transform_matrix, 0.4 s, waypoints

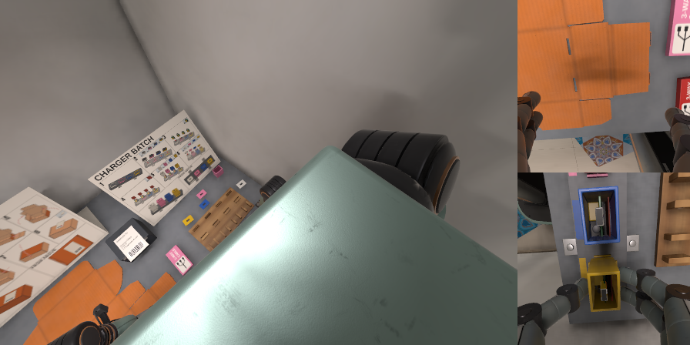R 247 -247 63, 4 1 -100, 99 14 4, 27, tips 0 -22 144, 12 22 146, -12 22 146. L 252 268 141, 0 0 -100, 0 -100 0, 126, tips 0 75 145, 12 -74 147, -12 -74 147. Base. Camera 103 -50 816, 36 -35 -87, -69 -72 0
right matrix: -0.136 0.990 0.036 0.247 0.991 0.136 0.007 -0.247 0.002 0.037 -0.999 0.063; gripper: 0.027; thumb: 0.000 -0.022 0.144; index: 0.012 0.022 0.146; middle: -0.012 0.022 0.146
left matrix: 1.000 0.000 -0.002 0.252 0.000 -1.000 0.001 0.268 -0.002 -0.001 -1.000 0.141; gripper: 0.126; thumb: 0.000 0.075 0.145; index: 0.012 -0.074 0.147; middle: -0.012 -0.074 0.147
base: 0.000 0.000 0.000

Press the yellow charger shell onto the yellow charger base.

right matrix: -0.136 0.990 0.036 0.247 0.991 0.136 0.007 -0.247 0.002 0.037 -0.999 0.076; gripper: 0.042; thumb: 0.000 -0.031 0.145; index: 0.012 0.029 0.146; middle: -0.012 0.030 0.146
left matrix: 1.000 0.000 -0.001 0.251 0.000 -1.000 0.000 0.268 -0.001 0.000 -1.000 0.141
base: 0.000 0.000 -0.001
